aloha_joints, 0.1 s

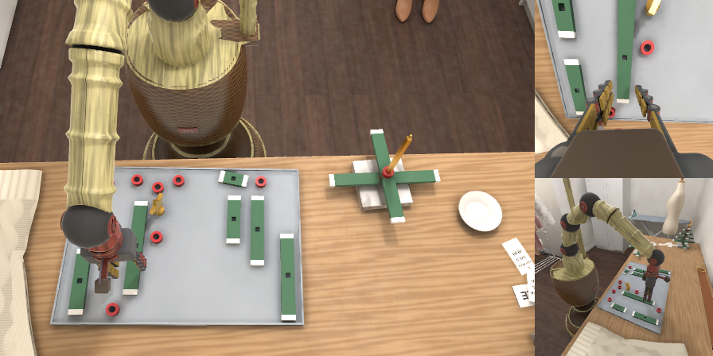R joints 7 24 25 75 0 56 170, 684 -85 70, 0 -1 -100, -5 100 -1, 46. Torso joints 144. Base. Camera 954 174 1080, -43 5 -90, 3 100 4
[0.129, 0.420, 0.433, 1.302, -0.007, 0.984, 2.963, 0.35, 0.144, 0.000, 0.000, 0.000]

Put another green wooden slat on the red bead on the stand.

[0.131, 0.423, 0.442, 1.307, -0.002, 0.961, 2.967, 0.35, 0.144, 0.000, 0.000, 0.000]
